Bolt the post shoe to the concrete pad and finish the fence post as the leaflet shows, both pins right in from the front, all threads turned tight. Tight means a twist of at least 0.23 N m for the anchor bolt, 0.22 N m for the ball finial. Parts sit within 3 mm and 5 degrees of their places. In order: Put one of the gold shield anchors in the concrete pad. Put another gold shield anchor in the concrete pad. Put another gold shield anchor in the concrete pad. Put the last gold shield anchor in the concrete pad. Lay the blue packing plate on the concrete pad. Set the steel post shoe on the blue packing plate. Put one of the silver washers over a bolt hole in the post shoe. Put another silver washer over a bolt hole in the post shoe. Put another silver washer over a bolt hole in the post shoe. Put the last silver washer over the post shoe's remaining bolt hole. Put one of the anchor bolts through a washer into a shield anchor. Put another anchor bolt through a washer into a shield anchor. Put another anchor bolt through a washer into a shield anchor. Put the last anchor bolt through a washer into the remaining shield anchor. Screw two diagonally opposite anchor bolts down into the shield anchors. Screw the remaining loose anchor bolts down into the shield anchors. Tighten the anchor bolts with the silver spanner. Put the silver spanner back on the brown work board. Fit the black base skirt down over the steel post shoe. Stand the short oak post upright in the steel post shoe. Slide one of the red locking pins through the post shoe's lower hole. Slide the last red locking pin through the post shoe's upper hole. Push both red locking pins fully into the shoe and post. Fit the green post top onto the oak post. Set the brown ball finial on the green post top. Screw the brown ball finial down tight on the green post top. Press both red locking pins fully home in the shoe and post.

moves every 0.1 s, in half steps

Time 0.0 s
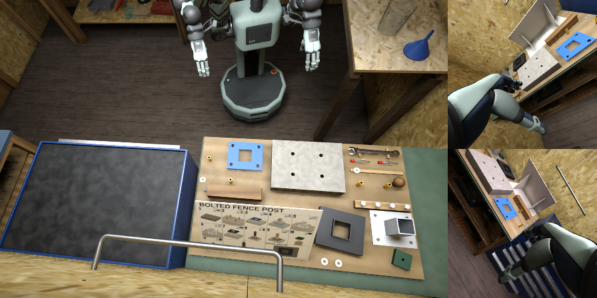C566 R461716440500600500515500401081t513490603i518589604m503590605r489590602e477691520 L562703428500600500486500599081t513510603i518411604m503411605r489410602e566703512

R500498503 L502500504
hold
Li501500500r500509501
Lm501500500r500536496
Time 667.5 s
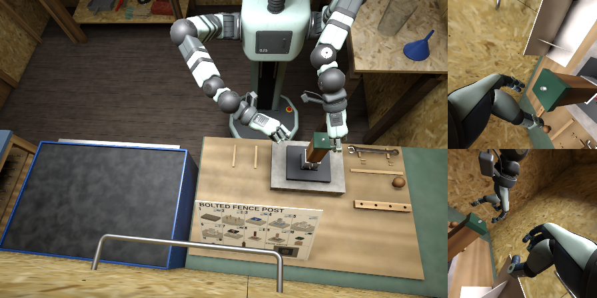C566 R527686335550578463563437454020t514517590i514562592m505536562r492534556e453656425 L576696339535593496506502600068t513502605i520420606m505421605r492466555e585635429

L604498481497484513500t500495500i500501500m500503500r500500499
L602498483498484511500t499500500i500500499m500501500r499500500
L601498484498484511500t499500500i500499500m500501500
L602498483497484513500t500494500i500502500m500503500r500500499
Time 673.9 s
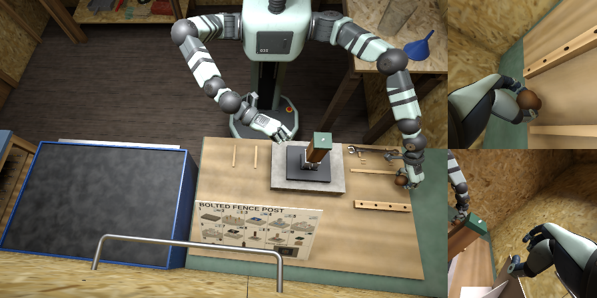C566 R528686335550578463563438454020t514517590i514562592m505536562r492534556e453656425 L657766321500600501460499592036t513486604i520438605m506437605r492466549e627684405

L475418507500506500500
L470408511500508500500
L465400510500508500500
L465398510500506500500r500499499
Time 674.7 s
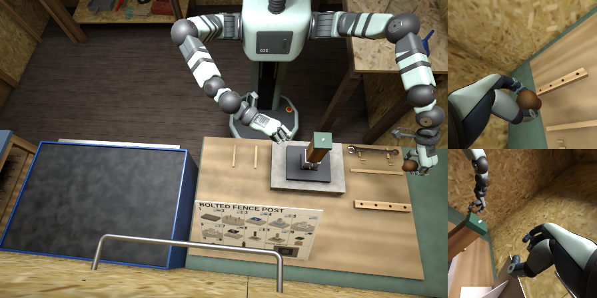C566 R528686335550578463563438454020t514517590i514562592m505536562r492534556e453656425 L643723323500600500470500595036t512486604i520438605m506437605r492464546e624658416

L462398510500506500500
L465402510500506500500
L464402508500508500500
L460402510500508500500
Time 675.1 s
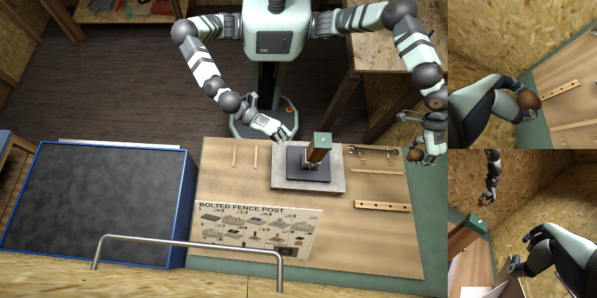C566 R528686335550578463563438454020t514517590i514562592m505536562r492534556e453656425 L635701325500600500475500597036t512486604i520438605m506437605r492464546e618649420

L447412512500510500500
L432426518500514500500
L415450522500518500500
L404474523500520500500
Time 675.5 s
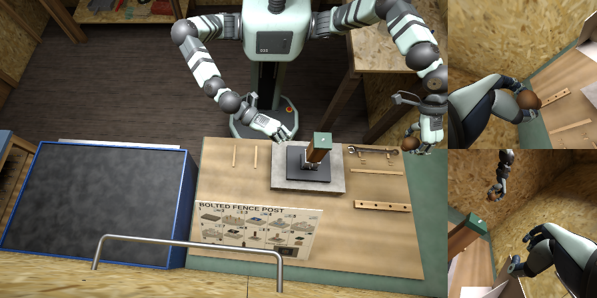C566 R528686335550578463563438454020t514517590i514562592m505536562r492534556e453656425 L623686328500600500483500599036t512486604i520438605m506437605r492464546e611642425

L399488521500520500500
L398496523502520501500
L398500523502522501500t503482496e486490507
L398500523500522500500e486492504
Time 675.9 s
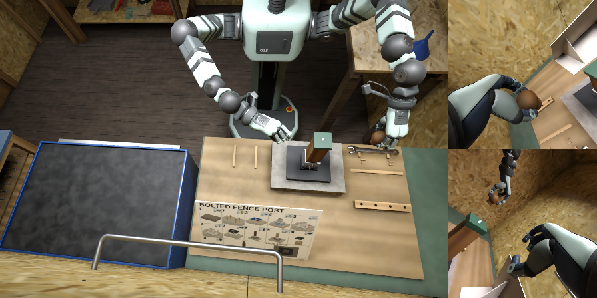C566 R527686335550578463563438454020t514517590i514562592m505536562r492534556e453656425 L598685333500600500501500600036t513486604i520438605m506438605r492464546e608638429

L398498523500522500500
L400498524500520500500
L401498523500520500500
L407500522500520500500t500482497
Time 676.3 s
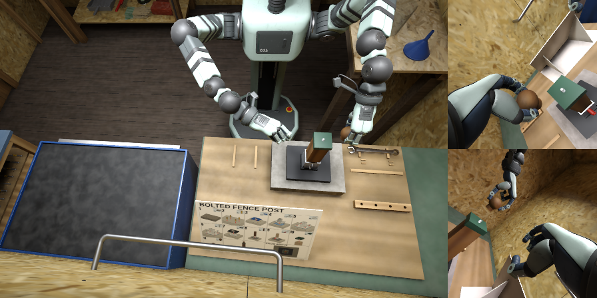C566 R527686335550578463563438454020t514517590i514562592m505536562r492534556e453656425 L576684338500600500517500599036t514486604i520438605m506438605r492464546e603636431

L429506518500514503500
L455512512500510503500
L479520506
L493524505
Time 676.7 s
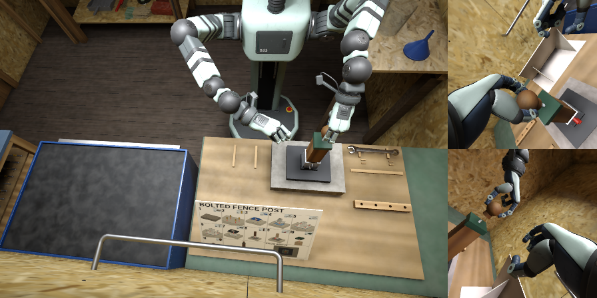C566 R527686335550578463563438454020t514517590i514562592m505536562r492534556e453656425 L565687341499600500525500597036t513487605i520438605m506438605r492464546e601635430

L500516503500500500500
hold
hold
hold
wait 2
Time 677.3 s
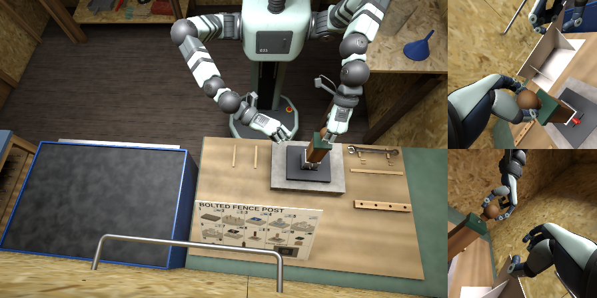C566 R527686335550578463563438454020t514517590i514562592m505536562r492534556e453656425 L565689341499600500525500597036t513487605i520438605m506438605r492464546e601636430

hold
L503500503
hold
hold
hold
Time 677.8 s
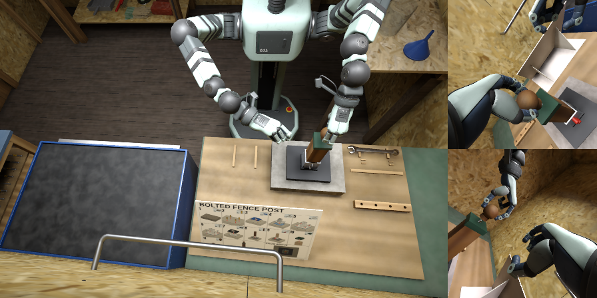C566 R527686335550578463563438454020t514517590i514562592m505536562r492534556e453656425 L565690341499600500525500597036t513487605i520438605m506438605r492464546e601636430

L500506503
L502514501
L502516501
L502512501
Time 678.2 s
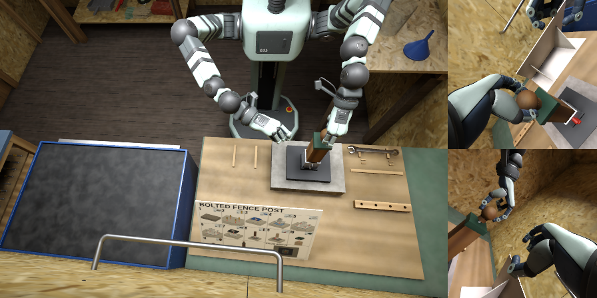C566 R527686335550578463563438454020t514517590i514562592m505536562r492534556e453656425 L566692340499600500525500597036t513487605i520438605m506438605r492464546e602636429

L500510503
hold
L499508502
hold
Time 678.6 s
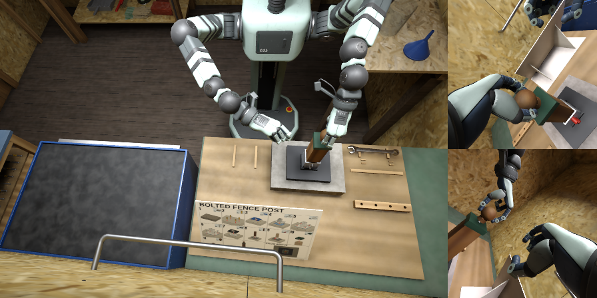C566 R527686335550578463563438454020t514517590i514562592m505536562r492534556e453656424 L565693340499600500525500597035t513486605i520438605m506438605r492464546e602637429

hold
hold
hold
hold
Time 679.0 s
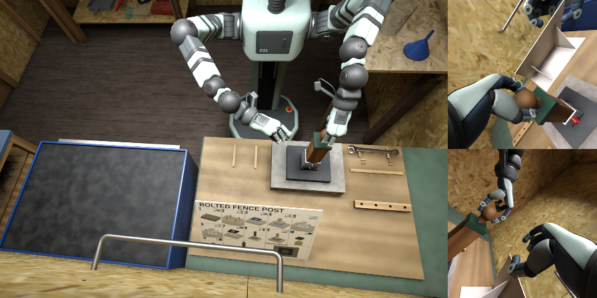C566 R527686335550578463563438454020t514517590i514562592m505536562r492534556e453656425 L565693340499600500525500597035t513486605i520438605m506438605r492464546e602636429

L500498503500512500500
L500498503500522500500
L502498501500528500500
L500500503500532500500
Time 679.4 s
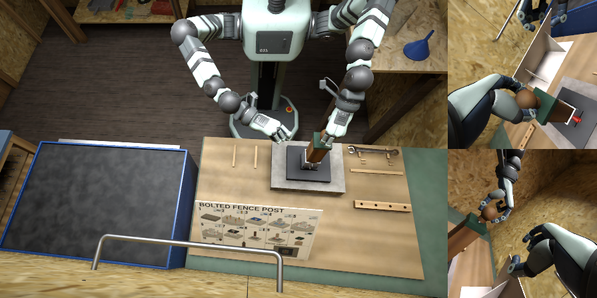C566 R527686335550578463563438454020t514517590i514562592m505536562r492534556e453656425 L565693340500600500539500592035t513486605i520438605m506438605r492464546e605638428

L500500503500534500500
L500498503499532502500
L500498503499528502500
L500498503500522500500t501487498i500506499m499506498
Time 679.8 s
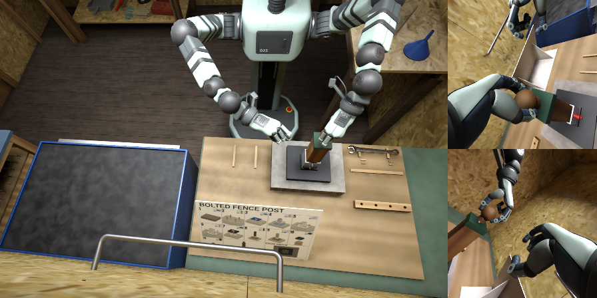C566 R527686335550578463563438454020t514517590i514562592m505536562r492534556e453656425 L565693340499600500561500579035t513486605i520438605m506438605r492464546e608640427

L499498504500512500500t500496500i500502500m500502500
Lt500501500i500499500m501500500
Lm501499500
L500498503i500499500m500499500
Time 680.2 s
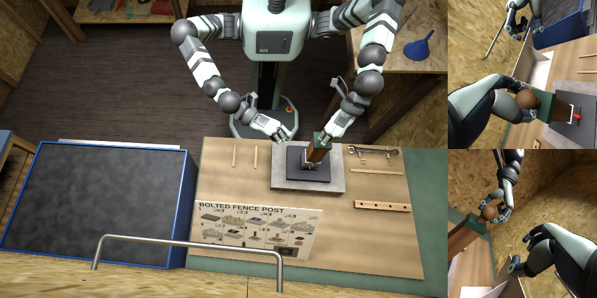C566 R527686335550578463563438454020t514517590i514562592m505536562r492534556e453656425 L565693340499600500564500577038t513488605i520437605m506437606r492464546e609640426

Lt500501500m500499500
Lt500503500i499497500m500497500
Lt500507500i499493500m500492500r500501503
Lt500508500i500490500m500490500r500502505
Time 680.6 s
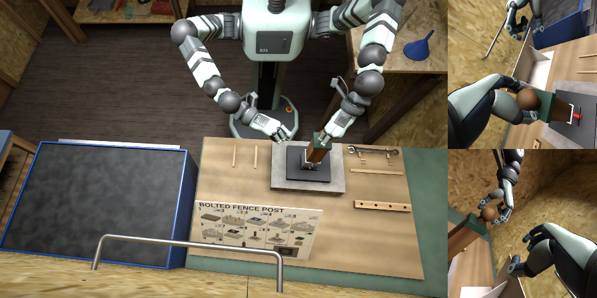C566 R527686335550578463563438454020t514517590i514562592m505536562r492534556e453656425 L565693340499600500564500577048t513492605i520431605m506431606r492465548e609640426

Lt500509500i500489500m499489500r500502506
Lr500501505
Lt500503500r500500504
Li500499500
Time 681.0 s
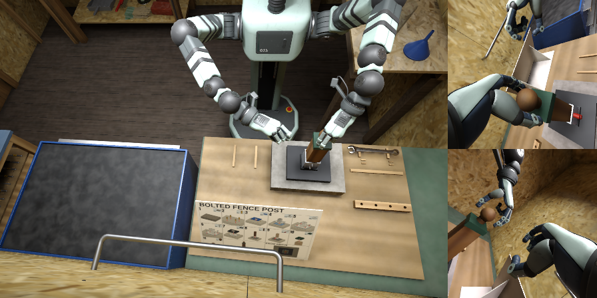C566 R527686335550578463563438454020t514517590i514562592m505536562r492534556e453656425 L565693340499600500564500577065t513499605i520422605m505422606r492466555e609640426

hold
hold
R486506517 Lt500498500i500503500m500503500
R470512529 L500498506500492500500t500496500i500505500m500505500
R460514537 L499498507500456500500i500505500
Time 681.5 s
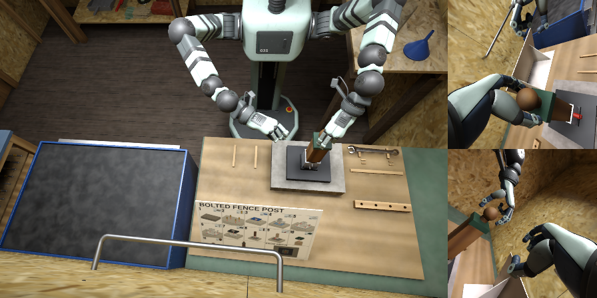C566 R525688338550578463563438454020t514517590i514562592m505536562r492534556e449656427 L566693340499600500562500579060t513498605i520425605m505425606r492466555e609640427

R456516541 L498498506501418498500t500497500m500503500
R453518542 L499498504500402497500t500496500i500502500m500502499e434478506
R455518537 L499498502498398499500t501484499i500508500m500508499r500500499
R464516530e465512522 L500500500500400500500t500499500i501500500m501500500r500500501
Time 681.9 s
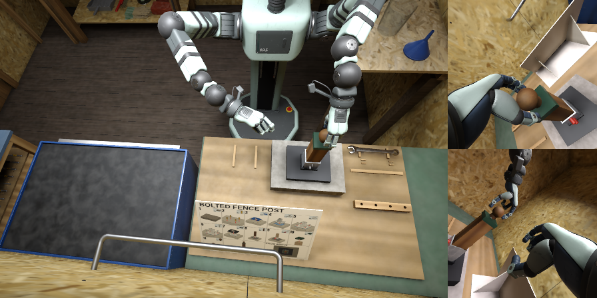C566 R516691346550578462563437454020t514517590i514562592m505536562r492534556e440656434 L566693341499600500508500600052t513493605i520428605m505428605r492466555e596635429

R473514525 L500500500501398498500i500498500m500498500r500500501
R487506515 L502502501501398498500
L500500503500406497500m500499500
L497500503500442500500
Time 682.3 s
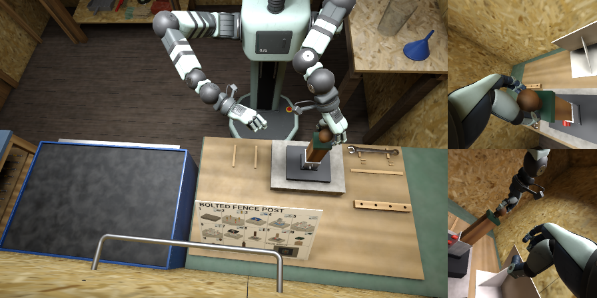C566 R511694350550578462563437454020t514517590i514562592m505536562r492534556e436657437 L566693341500600500430500571052t513493605i520428605m505428605r492466556e570641423

hold
L506500505500498500500
Lt500499500i500501500m500502500
Lt500496500i500505500m500505500
